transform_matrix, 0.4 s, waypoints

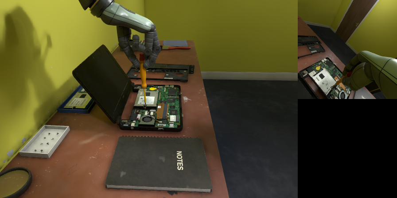R 271 481 163, 2 -9 -100, 26 -96 9, 4, tips 20 45 148, 31 66 150, 7 69 149, -14 52 67. Camera -289 379 359, 86 13 -49, 13 -99 -4
matrix: 0.966 0.257 0.019 0.271 0.257 -0.962 -0.086 0.481 -0.004 0.088 -0.996 0.163; gripper: 0.004; thumb: 0.020 0.045 0.148; index: 0.031 0.066 0.150; middle: 0.007 0.069 0.149; ring: -0.014 0.052 0.067

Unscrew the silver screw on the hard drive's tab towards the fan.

matrix: 0.957 0.290 0.022 0.270 0.291 -0.953 -0.086 0.483 -0.004 0.089 -0.996 0.163; gripper: 0.000; thumb: 0.019 0.056 0.144; index: 0.029 0.061 0.148; middle: 0.007 0.059 0.145; ring: -0.014 0.051 0.068
